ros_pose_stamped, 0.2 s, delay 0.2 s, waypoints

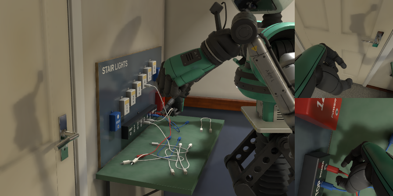R 379 -604 876, 72 40 -57, -18 -69 -70, 12, tips 14 28 124, 15 65 125, 6 43 69, -10 41 61, -22 40 56. L 337 422 1219, 15 -56 -81, -96 -27 1, 14, tips 15 -26 124, 15 -67 125, 6 -43 74, -10 -41 66, -21 -39 60. Base. Camera 343 1215 1389, 7 -97 -23, -100 -7 1
right_pose: {position: {x: 0.3787, y: -0.6044, z: 0.8759}, orientation: {x: -0.855, y: 0.230, z: -0.334, w: 0.322}}
right_gripper: {position: 0.0118}
right_thumb: {thumb_x: 0.0141, thumb_y: 0.0276, thumb_z: 0.1238}
right_index: {index_x: 0.0149, index_y: 0.0653, index_z: 0.1252}
right_middle: {middle_x: 0.0064, middle_y: 0.0434, middle_z: 0.0691}
right_ring: {ring_x: -0.0101, ring_y: 0.0410, ring_z: 0.0607}
right_little: {little_x: -0.0218, little_y: 0.0400, little_z: 0.0555}
left_pose: {position: {x: 0.3372, y: 0.4221, z: 1.2188}, orientation: {x: 0.760, y: -0.573, z: 0.242, w: 0.188}}
left_gripper: {position: 0.0143}
left_thumb: {thumb_x: 0.0147, thumb_y: -0.0261, thumb_z: 0.1242}
left_index: {index_x: 0.0150, index_y: -0.0672, index_z: 0.1254}
left_middle: {middle_x: 0.0060, middle_y: -0.0434, middle_z: 0.0744}
left_ring: {ring_x: -0.0096, ring_y: -0.0405, ring_z: 0.0662}
left_little: {little_x: -0.0214, little_y: -0.0391, little_z: 0.0597}
base: {forward: 0.0000, left: 0.0000, turn_left: 0.000}

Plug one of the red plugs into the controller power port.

right_pose: {position: {x: 0.3792, y: -0.6046, z: 0.8759}, orientation: {x: -0.855, y: 0.231, z: -0.334, w: 0.322}}
right_gripper: {position: 0.0080}
right_thumb: {thumb_x: 0.0149, thumb_y: 0.0312, thumb_z: 0.1238}
right_index: {index_x: 0.0154, index_y: 0.0624, index_z: 0.1252}
right_middle: {middle_x: 0.0064, middle_y: 0.0438, middle_z: 0.0746}
right_ring: {ring_x: -0.0101, ring_y: 0.0404, ring_z: 0.0654}
right_little: {little_x: -0.0215, little_y: 0.0394, little_z: 0.0588}
left_pose: {position: {x: 0.3373, y: 0.4220, z: 1.2190}, orientation: {x: 0.760, y: -0.573, z: 0.241, w: 0.189}}
left_gripper: {position: 0.0145}
left_thumb: {thumb_x: 0.0153, thumb_y: -0.0267, thumb_z: 0.1247}
left_index: {index_x: 0.0155, index_y: -0.0679, index_z: 0.1256}
left_middle: {middle_x: 0.0068, middle_y: -0.0434, middle_z: 0.0740}
left_ring: {ring_x: -0.0097, ring_y: -0.0408, ring_z: 0.0663}
left_little: {little_x: -0.0211, little_y: -0.0391, little_z: 0.0590}
base: {forward: 0.0000, left: -0.0001, turn_left: 0.000}
